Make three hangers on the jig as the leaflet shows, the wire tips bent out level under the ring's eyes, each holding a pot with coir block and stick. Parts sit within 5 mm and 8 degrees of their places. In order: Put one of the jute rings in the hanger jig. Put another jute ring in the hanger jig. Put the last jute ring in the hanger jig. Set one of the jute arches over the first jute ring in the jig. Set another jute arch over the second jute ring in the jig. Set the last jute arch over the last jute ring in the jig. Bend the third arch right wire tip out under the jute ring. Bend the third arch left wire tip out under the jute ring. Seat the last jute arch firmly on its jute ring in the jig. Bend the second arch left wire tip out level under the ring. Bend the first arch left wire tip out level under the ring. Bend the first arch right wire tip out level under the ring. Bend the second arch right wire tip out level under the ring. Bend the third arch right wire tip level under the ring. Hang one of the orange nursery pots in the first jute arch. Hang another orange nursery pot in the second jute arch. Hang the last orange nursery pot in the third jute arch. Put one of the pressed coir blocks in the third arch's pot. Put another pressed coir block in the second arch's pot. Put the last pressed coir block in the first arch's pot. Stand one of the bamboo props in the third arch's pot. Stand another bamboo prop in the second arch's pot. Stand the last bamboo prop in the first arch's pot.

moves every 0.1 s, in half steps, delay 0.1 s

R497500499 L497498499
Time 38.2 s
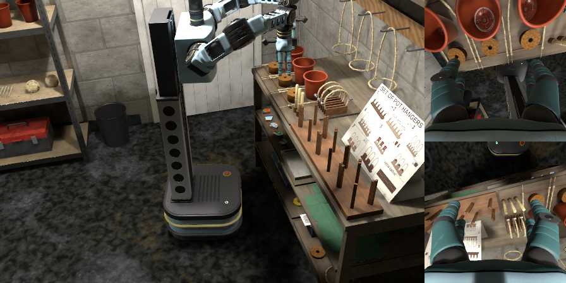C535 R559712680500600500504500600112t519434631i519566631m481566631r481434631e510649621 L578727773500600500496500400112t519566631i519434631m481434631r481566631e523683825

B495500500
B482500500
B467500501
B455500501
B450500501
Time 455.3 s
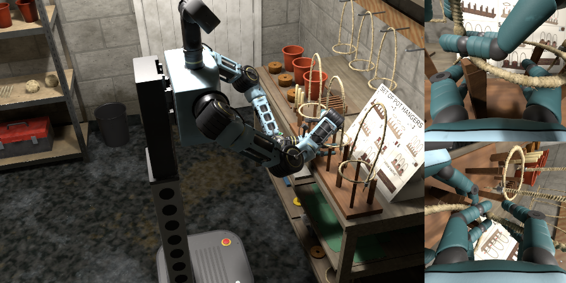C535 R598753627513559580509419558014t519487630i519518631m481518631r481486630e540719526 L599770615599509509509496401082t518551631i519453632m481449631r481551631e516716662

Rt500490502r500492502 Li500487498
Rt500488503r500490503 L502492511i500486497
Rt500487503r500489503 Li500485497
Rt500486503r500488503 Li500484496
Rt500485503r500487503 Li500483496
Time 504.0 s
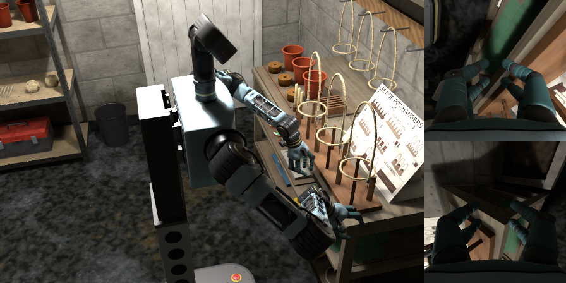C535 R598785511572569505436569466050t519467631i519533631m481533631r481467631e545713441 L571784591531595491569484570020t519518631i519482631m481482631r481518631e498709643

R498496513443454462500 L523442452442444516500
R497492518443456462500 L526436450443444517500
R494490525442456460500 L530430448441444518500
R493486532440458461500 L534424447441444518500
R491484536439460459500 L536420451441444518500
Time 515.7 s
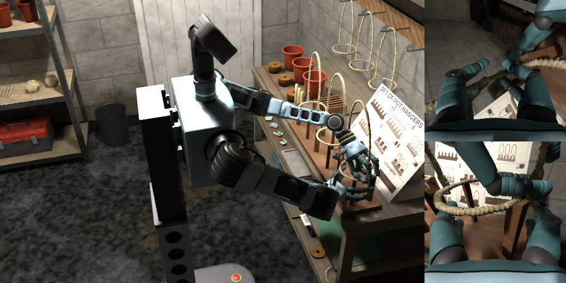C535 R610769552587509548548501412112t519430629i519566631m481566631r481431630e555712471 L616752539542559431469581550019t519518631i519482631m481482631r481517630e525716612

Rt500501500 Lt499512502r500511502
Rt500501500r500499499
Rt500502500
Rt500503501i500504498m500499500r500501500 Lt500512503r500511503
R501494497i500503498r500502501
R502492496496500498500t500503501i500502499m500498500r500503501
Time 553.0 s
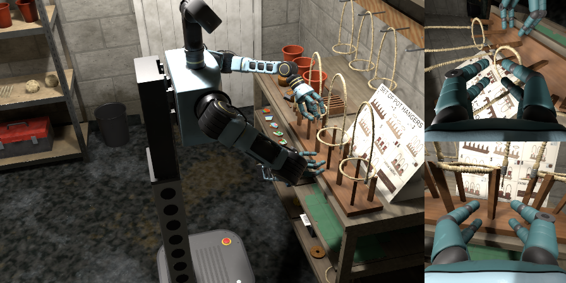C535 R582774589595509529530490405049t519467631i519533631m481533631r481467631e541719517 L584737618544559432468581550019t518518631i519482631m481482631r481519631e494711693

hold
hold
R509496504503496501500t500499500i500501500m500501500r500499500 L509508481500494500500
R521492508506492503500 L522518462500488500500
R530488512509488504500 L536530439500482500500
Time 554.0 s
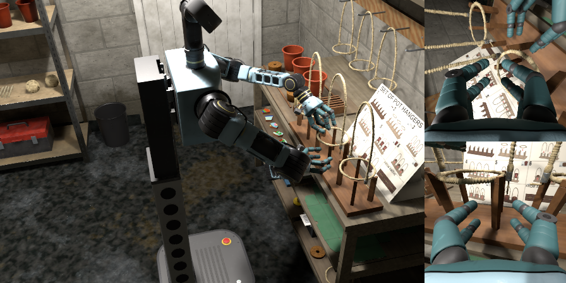C535 R590772593592509539539498408057t519463631i519537631m481537631r481463631e544715517 L596746603554559440460581544019t518518631i519482631m481482631r481519631e505718679

R517498520503496501500 L542518450500506500500
R514500520 L537510460500512500500
R512500521 L525506471500514500500
R509500520 L517504481500514500500
R506500515 L511502487500514500500
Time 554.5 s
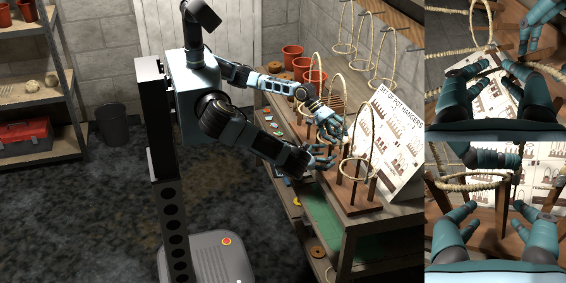C535 R594772597591508541541500409058t519463631i519537631m481537631r481463631e544715519 L603749594552559438462581545019t518518631i519482631m481482631r481519631e511717671

L507502489500514500500
R499498503 L506502490499514498500
L503502494499512498500
L501502495500510500500
L501502495502508499500
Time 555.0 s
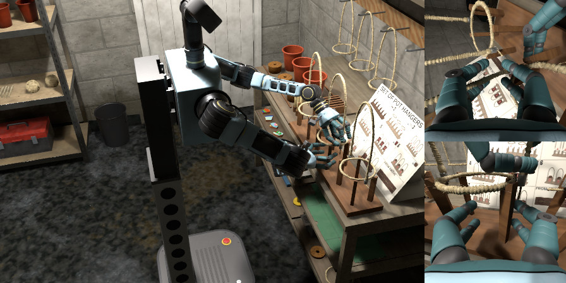C535 R595772599591509541541500409058t519463631i519537631m481537631r481463631e544715520 L605750591545558433467581548019t518518631i519482631m481482631r481519631e514716667

L500504496500506500500
L501506497500506500500
L499506498
hold
L497500499
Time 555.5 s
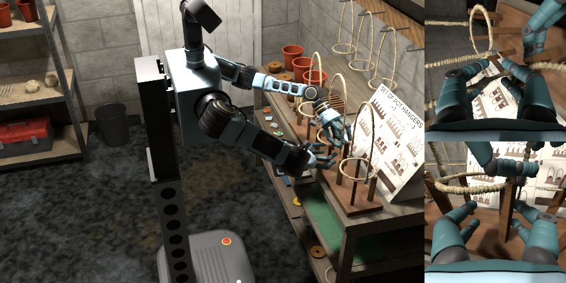C535 R595772599591509541541500409058t519463631i519537631m481537631r481463631e544715520 L606751590542559431469581550019t518518631i519482631m481482631r481519631e515716665

hold
hold
R502500508500496500500t500498500i500502500m500502500r500498500
R506500515500492500500t500496500i500505500m500505500r500495500
R507500519500486500500 L500500500
R505500520500482500500t500495500i500505500m500505500r500495500 L501500502
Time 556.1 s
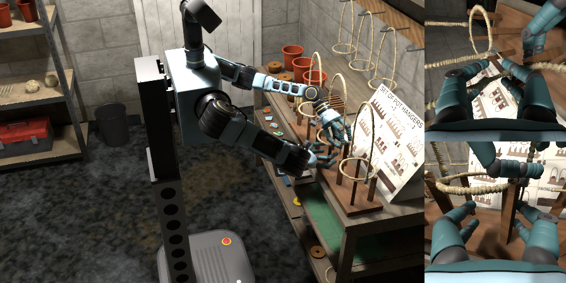C535 R595772601589509544544500410064t519460631i519540631m481540631r481460631e545715521 L606751590542559431469581550019t518518631i519482631m481482631r481519631e515716665

R504500519500482500500i500504500m500504500r500496500 L503498501
R505500516500484500500t500495500i500505500m500505500r500495500 L503498501
R506500515500486500500r500496500
R506500515500488500500t500495500i500505500m500505500r500495500
R505500513500490500500i500504500r500496500 L500500500
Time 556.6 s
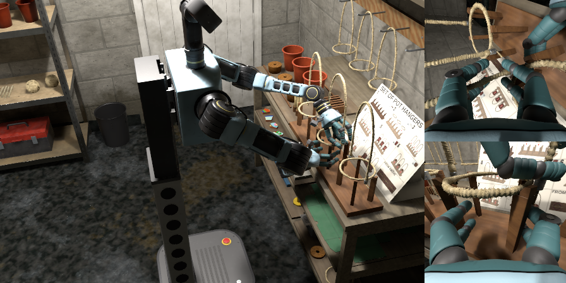C535 R597772605584508553553500415075t519454631i519545631m481546631r481454631e546713521 L607751591542559431469581550019t518518631i519482631m481482631r481519631e515716665

R504500511t500495500i500505500m500505500r500495500
R505500509500496500500t500497500
R504500507500496500500t500496500i500504500m500505500r500496500 L497500499
Ri500503500m500503500r500497500 L497502499
R500498500500500500500t500496500i500505500m500504500r500495500 L497506499
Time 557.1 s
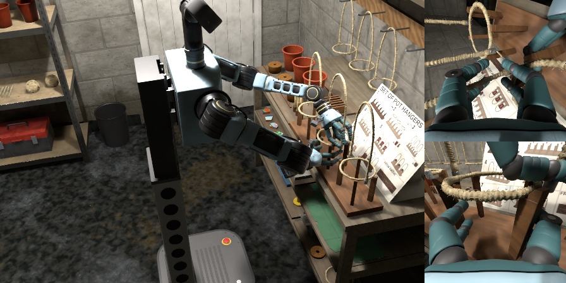C535 R598773607582509557557500418087t519448631i519551631m481552631r481449631e546713523 L607752591542559431469581550019t518518631i519482631m481482631r481519631e516716664

R501498497500504500500 L497508502
Rt500495500i500505500m500505500r500495500 L497510502
R501498497500506500500t500495500i500506499 L497510502
R502498496500508500500t500493500i500510499m500505500r500493500 L497512502t501502501
R502498496500508500500t500492499i500512498r500493499 L497512502r500503501
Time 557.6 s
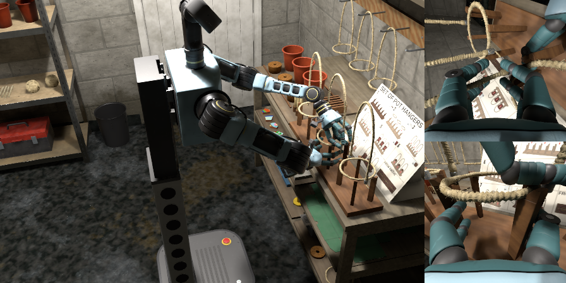C535 R598772606583509555555500416091t519444632i519552633m481558631r481444632e546713523 L607753591542559431469581550016t518515630i519482631m481482631r481515630e515716664

R504498495500508500500t500490499i500516497m500504500r500491499 L497512502t501504502
R504496495t500490498i500518496r500491498 L497512502t500506502r500505501
R504496495500506500500t500488497i500522494m500504500r500488498 L495512503t500507502
R504494495500506500500i500524492r500489497 L495512503t500508502r500507502
R503492498502506499500t500488496i500526491m500503500r500488497 Lt500509502
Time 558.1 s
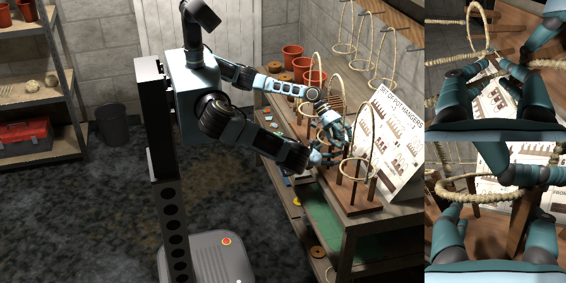C535 R599772605586509551551500414102t518437632i519555634m481564631r481438632e545714523 L607753591542559431470581550016t519514630i519482631m481482631r481515630e515716664

R503488498i500526489r500489496 Lr500508502
R502486496500504500500t500490496i500526488m500502500r500489496 L493512504t500510502r500509502
R502484496t501490496i500524488r500490495 Lt500511502
R501484495t501491496i500523488r500490495 Lt500512503i500500501r500510503
R500486496i500517490 L494514501t500512503r500510503
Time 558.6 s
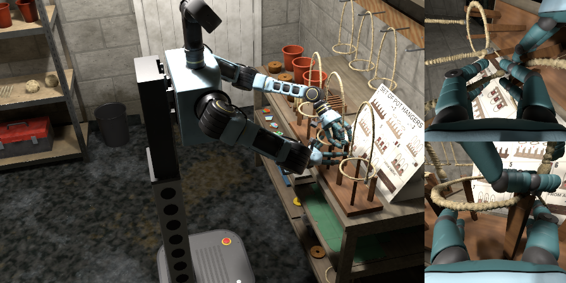C535 R600771604587509548548500412112t518432631i519571630m481566631r481432631e546713523 L607753591542559431469581550016t519515630i519482631m481482631r481515630e515716664

R498486497t501495497i500512492r500493497 Lt500513503r500511503
R498486497i500510493r500494497 Li500500499
Rt501497497i500508494r500495497 Lt500513502i500500499
Rt501497498i500507495 Lt500514502r500511502
Rt501498499i500506497r500496498 Lr500512503
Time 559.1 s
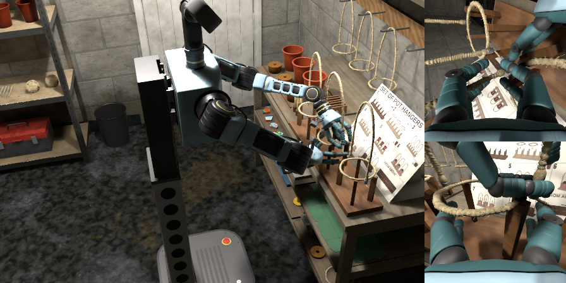C535 R600769604587509548548501413112t519430629i519573628m481566631r481431630e546712522 L607753591542559431469581550017t518516631i519482631m481482631r481516631e515716664

Rt500499499i500505497r500496498
Rt500499500i500504498r500497498 Lt501514502
Rt500500499i500503498 Lt501514502r500512502
Rt500501501i500503499r500497499
Ri500502499r500498499 Lt500514502
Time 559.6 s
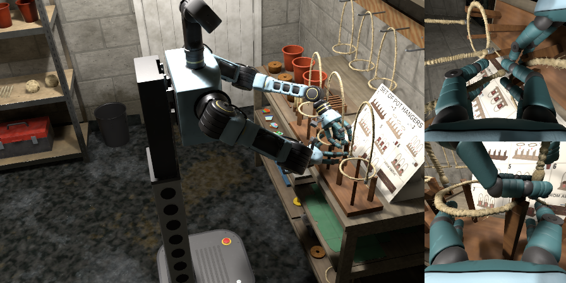C535 R600769604587509548548502413112t519431629i519571628m481566631r481432630e546712521 L607752591542559431469581550019t519517631i519482631m481482631r481517631e515716664

Rt500503502i500501500 Lt500515502r500513502
Ri500501500r500499499
Ri500500501r500499500
R500498500i500499500
R500500500i500498500 Lt500514503r500513503
R500502500i500498500r500501500 L493518504
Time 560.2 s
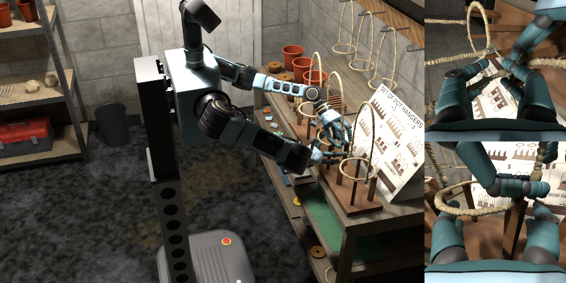C535 R600769603587508548548502412112t519433631i519569630m481566631r481432630e546713521 L607752591542559431469581550020t519518631i519482631m481482631r481518631e515716664

R500502500i500499500
R500504500r500502501 L493516504
R501506502i500499501 Lt500512502
Lr500511502
R500504500
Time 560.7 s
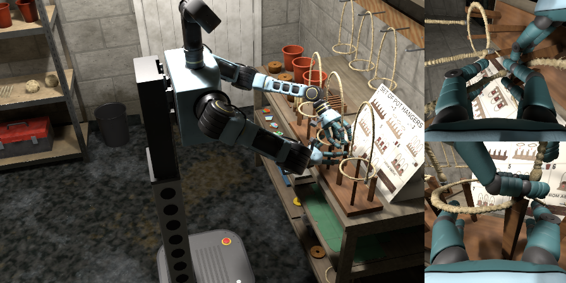C535 R600770604587508548548500412112t519434631i519566631m481566631r481433631e546713522 L606752591542559431469581550022t519520632i519482631m481482631r481519631e515716664

Lt500510501
R500502500500500500500
Lt500509501r500510502
Ri500501499
hold
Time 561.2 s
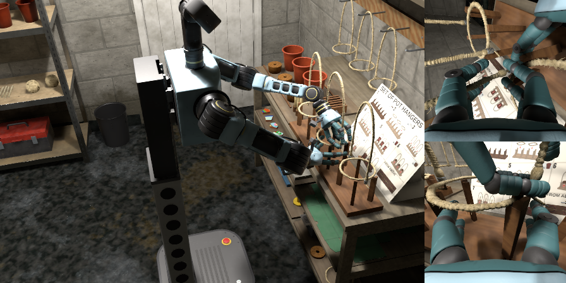C535 R600770604587508548548500412112t519434631i519565632m481566631r481434631e546713522 L606752592542559431469581550022t519520632i519482631m481482631r481519631e515716665

R500498500i500502499 Lt500508501r500509502
R499496498
R501494497 Lt500507501
R500492496 Lr500509502
R501492495i500503499
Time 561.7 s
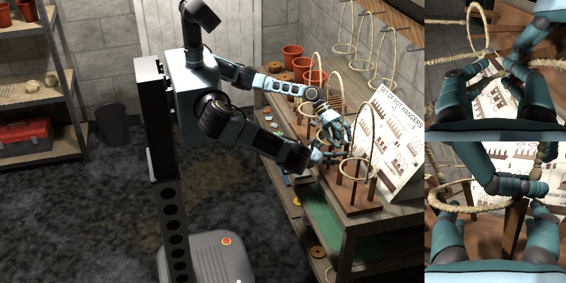C535 R600770603587508548548500413112t519434631i519565631m481566631r481434631e546713521 L606753592542559431469581550021t519519631i519482631m481482631r481519631e515716665

R501490495 L497516499t500507501r500509502
R502488496 Lr500509502
R502488496496502498500i500505498 Lr500509502
R502488496492502495500i500506498e506488503
R503488498491502493500i500507497
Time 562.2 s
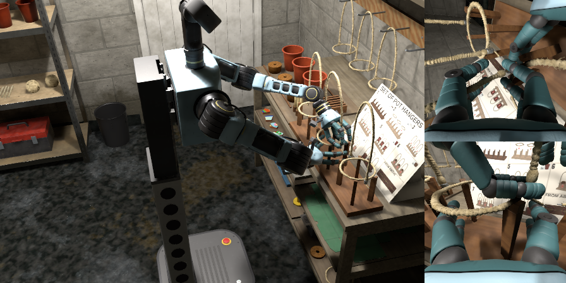C535 R600769603587509548548501412112t519434631i519563632m481566631r481434631e546712521 L606753592542559431469581550020t519518631i519482631m481482631r481517631e515716665

R503488498490502494500 Lt500508502
R504488500489504493500i500508496
Ri500509496 L495518499
R502488499491502493500i500509496 Lr500511502
R502488499i500509496 Lt500511503i500500501r500512502
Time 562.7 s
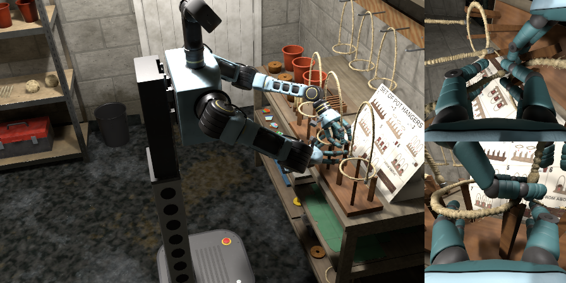C535 R600769603588509546547497412112t519434631i519564632m481566631r481434631e547711522 L606752592542559431469581550018t519516630i519482631m481482631r481516631e515716665

Ri500509496 Lr500513502
Ri500509496 Lt500512503
Ri500509496 Lr500514503
Ri500509496 Lt500513503
Lr500515503
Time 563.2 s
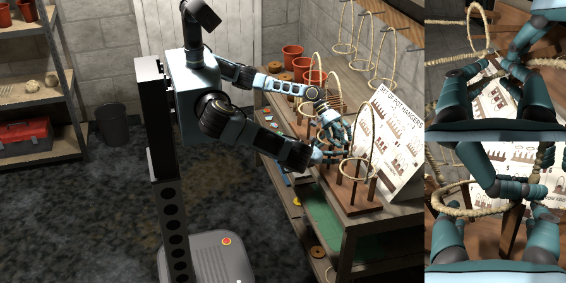C535 R600768603588509546547497412112t519434631i519566631m481566631r481434631e547711522 L606752591542559431469581551018t519516631i519482632m481482631r481516630e515716665

hold
Lt500513502i500500499r500516503
hold
hold
R502492499494500497500i500506498 Lr500516503
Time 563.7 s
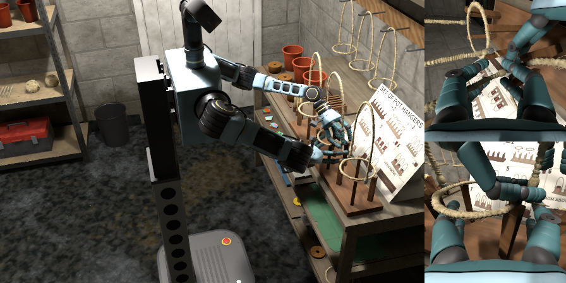C535 R600768603588508546546496412112t519434631i519568630m481566631r481434631e547711522 L606752591542559431469581550020t518518631i519482631m481482631r481517631e515716664

Ri500505498
hold
R503492498i500503498
R503490498492500495500
Ri500503499 Lr500516502
R503490498492500495500i500503499
R503490498492500495500 Lt501511501
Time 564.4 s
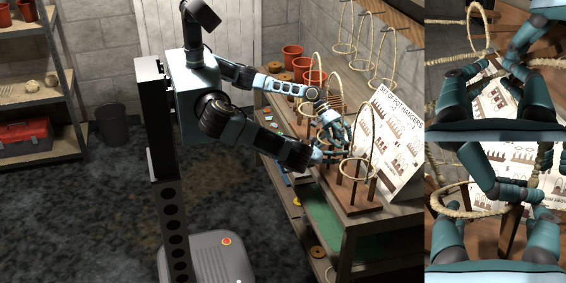C535 R600768602589509546546495411112t519434631i519568631m481566631r481434631e547711522 L607752591542559431469581550020t518518631i519482631m481482631r481518631e515716664

Lr500516503
R503490501i500503498
R503490501494500497500 L494518501500500500500
Lr500516503
hold
hold
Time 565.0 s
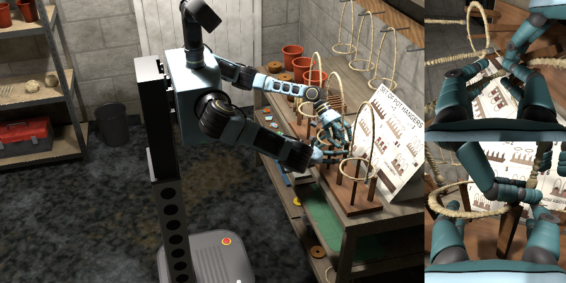C535 R601768602589508545546494411112t519434631i519566631m481566631r481434631e547711521 L607752591542559431470581551020t519519631i519482631m481482631r481518631e515716665

Lr500517503
Lt500510502
hold
hold
hold
hold
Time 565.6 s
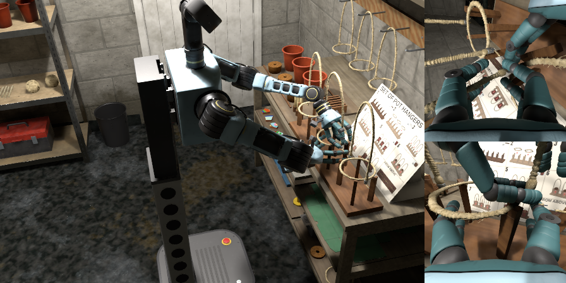C535 R601768602589508545546494411112t519434631i519566631m481566631r481434631e547711521 L607752591542559431470581551020t519519631i519482631m481482631r481518631e515716665

Ri500505499 L493516500
L493512500
R501494502495500499500 L495510499
L495508499t499509502
R501496502497498499500i500503498 L495506499r500517503
R500496500500498500500 L495504499r500516503
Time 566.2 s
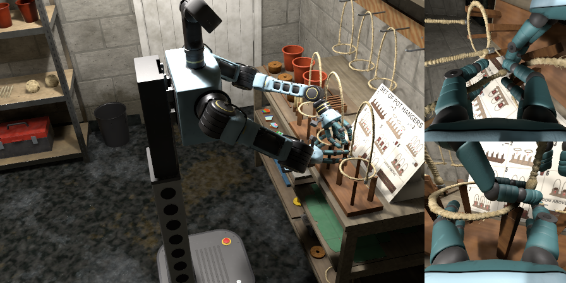C535 R601768602589508545545494411112t519434631i519568631m481566631r481434631e547711522 L607752591543559431470581551022t518520632i519482631m481482631r481519631e515716665

R498498501501498502500 L496502500r500515503
R498500501501498502500i500502499 L496502500t500505501
R497502502502498503500 L497500499t501503501r500513502
R497506502505496504500i500502499 L497498499t501501500r500511501
R497510502505498504500 L497498499t501500500r500509501
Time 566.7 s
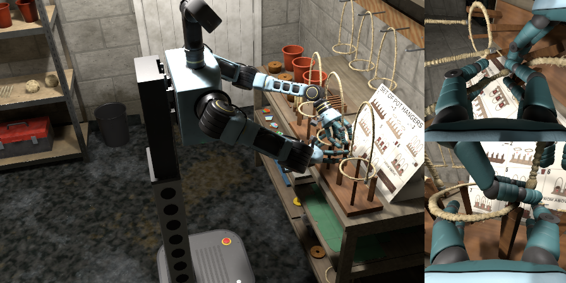C535 R601768603589508546546498411112t519434631i519567631m481566631r481434631e547711521 L607751591542559431470581551026t518524633i519482631m481482631r481523633e515716665

R497514502 L496496500t500498500r500507501
R496518505i500500499 L496494500t500494498i500503499m500504499r500493498
R496520505i500498501 L496494500t500490496i500509497m500509497r500484495
R496516505 L497494499t500496499i500500501m500499500r500492498
Ri500498501 Li500497501
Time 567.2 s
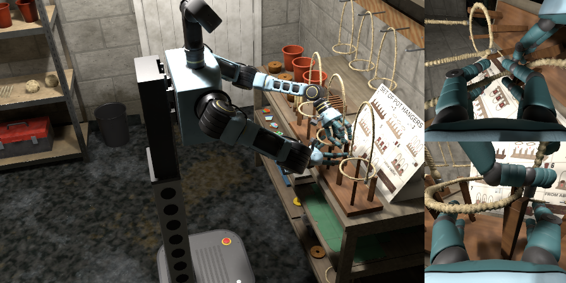C535 R601771603588508547547500412112t519434631i519567630m481566631r481434631e546713523 L607750591542559431469581550013t519516630i519487630m481487629r481516630e515716665

hold
hold
hold
hold
hold
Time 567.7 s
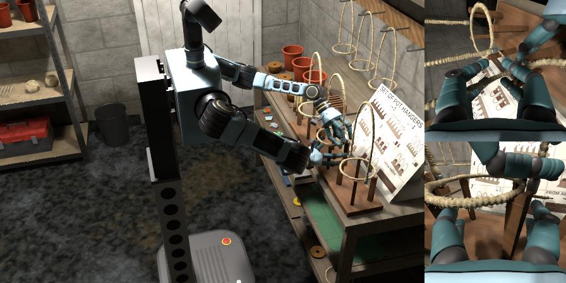C535 R600772604588509547547500412112t519434631i519566631m481566631r481434631e545714523 L607750591542559431469581550019t519518631i519482631m481482631r481518631e515715665

hold
hold
hold
hold
R481500495 L496496500500498500500
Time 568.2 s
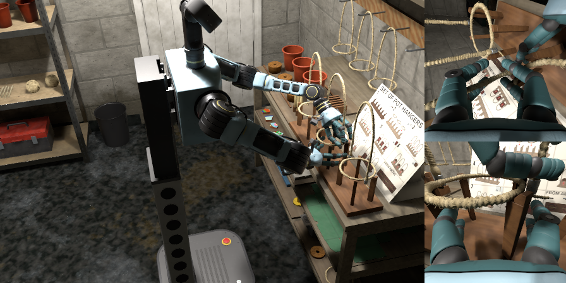C535 R600772604588509547547500412112t519434631i519566631m481566631r481434631e545714523 L607750591542559431469581550020t519518631i519482631m481482631r481518631e515715665

R463502489 L492492502500494500500
R446504483 L490490503500492500500
R438504481 L490490506500490500500
R435504480 L488492507500486500500e492498521
R437504479t500506500i500494500m500494500r500506500 L487494510500484500500
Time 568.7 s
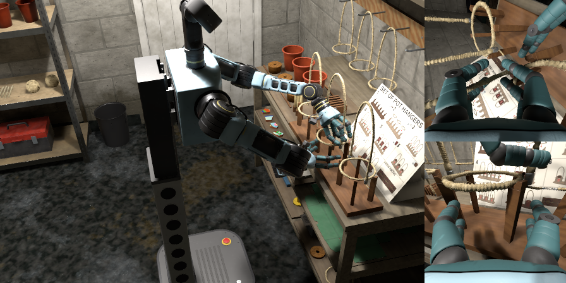C535 R591773601588509547547500412112t519434631i519566631m481566631r481434631e544715520 L605749592546559434466581548020t519518631i519482631m481482631r481518631e514716668

R449504477499504498500t500512500i500488500m500488500r500512500 L485492514500482500500
R462504476496508498500t500511500i500488500r500512500 L481490518500482500500
R476502475496510498500t500510500i500489500m500490500r500511500 L466484529499482498500
R483502475496510498500t500511500i500489500m500490500r500511500 L452480545499486498500
R490500476495512499500t500511500i500489500m500489500r500511500e499502498 L440470561500498500500
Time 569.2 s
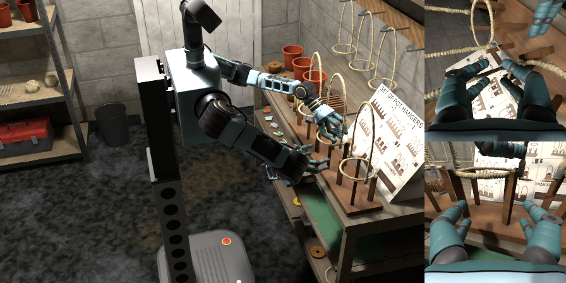C535 R583773596590509543543498410087t519448632i519552631m481553632r481448631e543717517 L602747596554559440461581544020t519518631i519482631m481482631r481518631e511716673

R492500475494512497500t500510500i500489500m500490500r500511500 L432464570500512500500
R493500476494512497500t500510500i500489500m500490500r500511500 L430460574500522500500
R492502475494512497500t500510500i500489500m500490500r500511500 L430460571500528500500
R492502475496512498500t500504500i500495500m500490500r500504500 L440464561500526500500
R492500475496512498500t500503500i500496500m500496500r500504500 L451470547500522500500
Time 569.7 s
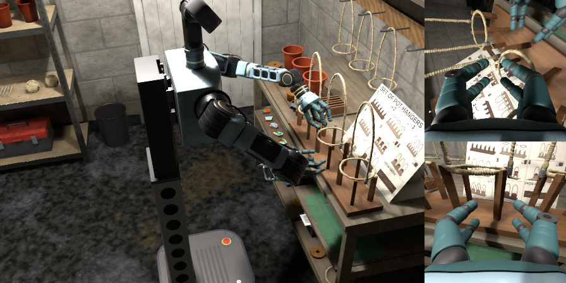C535 R582774591593509535536494407055t519465632i519536631m481538632r481464632e542717516 L588740610548559435466581548020t519518631i519482631m481482631r481518631e500713688

R492500475496512498500t500501499i500499499r500501499 L469480530500516500500
R493500476495512499500t500506499i500492499m500494499r500508499
R494500482496508498500t500501500i500499500m500499500r500501500
Rm500499499r500501500
hold
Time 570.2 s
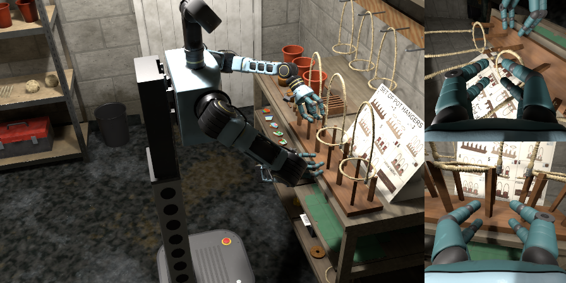C535 R581774586596509528529490405048t519468631i519532631m481533631r481468631e541719515 L584737615543559431470581550020t519518631i519482631m481482631r481518631e495710693

Ri500501500
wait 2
B500503500
B500512500
B500525500
B500537499
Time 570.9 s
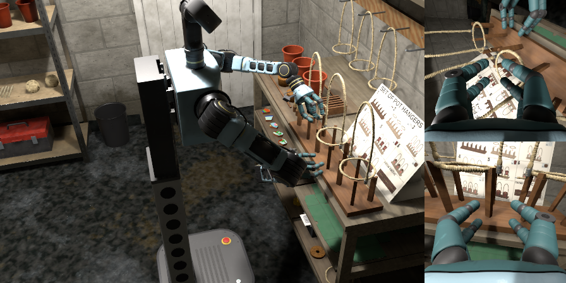C535 R581774587596508528528491405049t519467631i519533631m481533631r481467631e540719517 L583737616542559431470581551020t519518631i519482631m481482631r481518631e495710695

R496498509 B501547499
B501554499
B500558499
B500558499
B501555499
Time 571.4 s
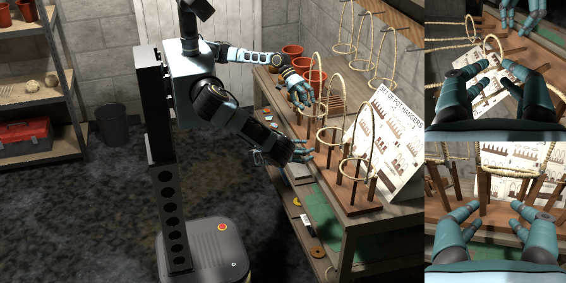C535 R575774617596508527528490405049t519467631i519533631m481533631r481467631e534719549 L578737646542559431470581550020t519518631i519482631m481482631r481518631e489710727

B501550500
B500542500
B500531499
B500518499
hold
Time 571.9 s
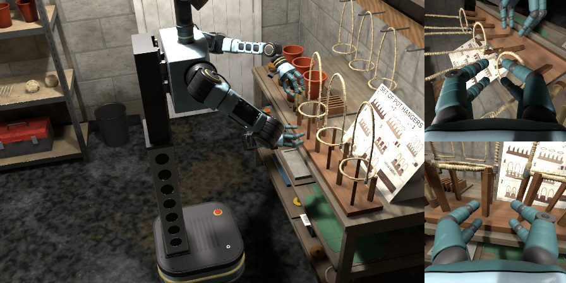C535 R570774640596508527528490404049t519467631i519533631m481533631r481467631e530719568 L573737669542558431470581550020t519518631i519482631m481482631r481518631e486710747

hold
hold
hold
hold
hold
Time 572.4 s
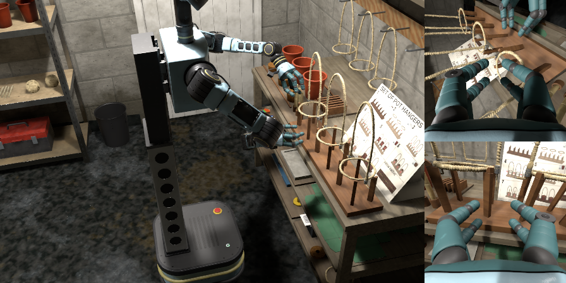C535 R570774639596508527528490404049t519467631i519533631m481533631r481467631e530719568 L573737668542559431470581551020t519518631i519482631m481482631r481518631e485710747

hold
hold
R510498506503496501500t500499500i500501500m500501501r500498500 L510508482500494500500
R524498516506490503500 L524520465500486500500
R534498522509486504500r500499500 L539534447500478500500
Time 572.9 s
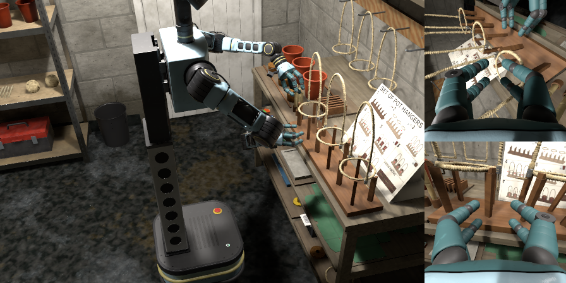C535 R571774640596508528529491405050t519467631i519533631m481534631r481467631e530718569 L574738667543559431469581550020t519518631i519482631m481482631r481518631e487711745

R538496524509486504500 L548540432500472500500
R538498524509486504500 L553544425500470500500
R537498527509486504500t500496500i500504500m500503500r500497500 L553540425499472498500
R531498526508488502500 L551532433499484498500
R523498524i500503500 L545524443499496498500
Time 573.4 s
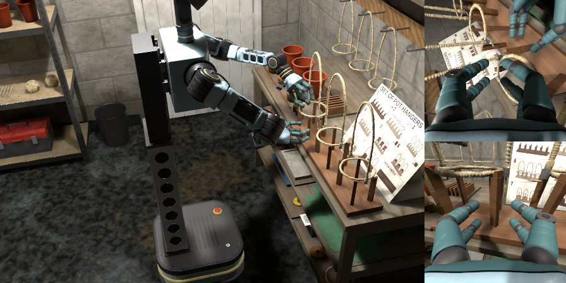C535 R579774646592509538538498408054t519465631i519535631m481535632r481465631e532716570 L585746654554559440460581543020t519518631i519482631m481482631r481518631e495717733

R518498522504496502500 L539514456500506500500
R516500523 L531508466500512500500
R514500524 L523504475500514500500
R512500521 L515504482502514499500
R506500515 L509504488502514499500
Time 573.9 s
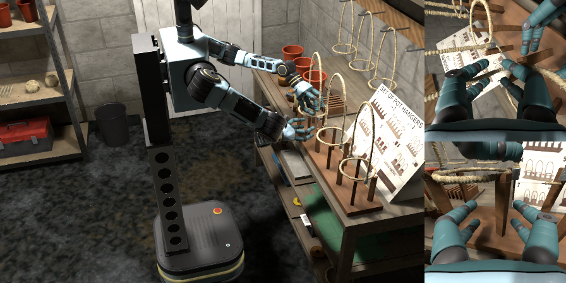C535 R583774650591509540540501408058t519463631i519537631m481537631r481464631e533716573 L592749646551559437462581545020t519518631i519482631m481482631r481518631e501717725

L507502489500514500500
L507502491500512500500
L507502491499510498500
L506502494499510498500
L506502494500508500500
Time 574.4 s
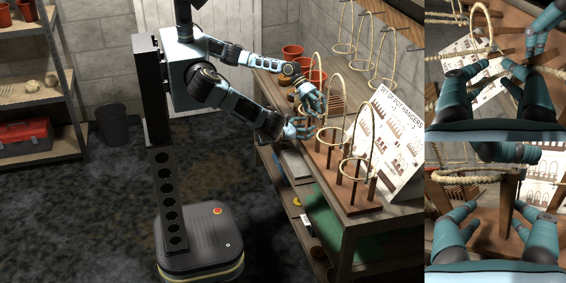C535 R584774652591509540540501409058t519463631i519537631m481537631r481464631e532717574 L594750644545559433467581549020t519518631i519482631m481482631r481518631e504716721

L504504495500508500500
L503506498
hold
hold
hold
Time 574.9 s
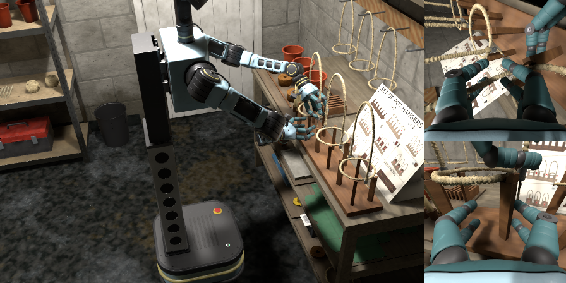C535 R584774652591509540540501409058t519463631i519537631m481537631r481464631e532717574 L595751643542559431469581550020t519518631i519482631m481482631r481518631e505715719

hold
R499508498
R499516498
R500522500
R503522501
R509516504500504500500
